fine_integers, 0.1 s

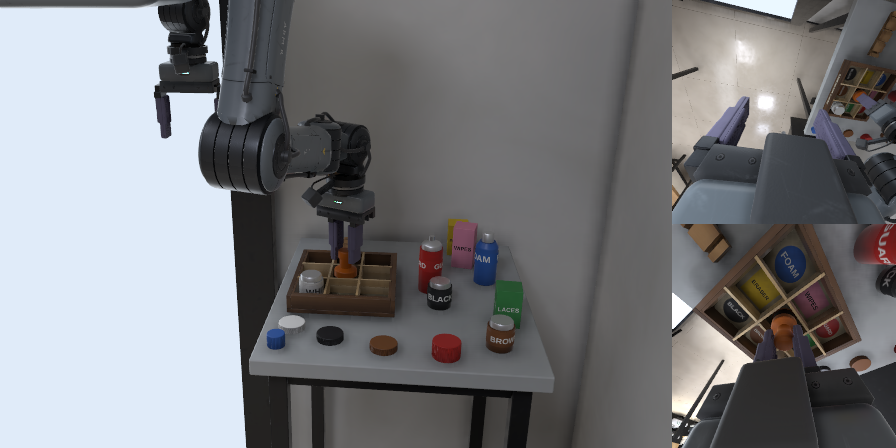R 282 -303 74, 1 0 -100, -43 -90 0, 26. L 320 -21 288, 0 0 -100, 0 -100 0, 94. Base. Camera -831 -408 555, 93 10 -35, 11 -99 0
28242,-30334,7439,-30637,6853,-176,2647,31986,-2119,28795,-31409,-5,4,9400,0,0,0

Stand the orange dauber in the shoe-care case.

28224,-30346,7436,-30638,6852,-180,4144,31961,-2131,28787,-31411,-5,5,9400,-3,16,1
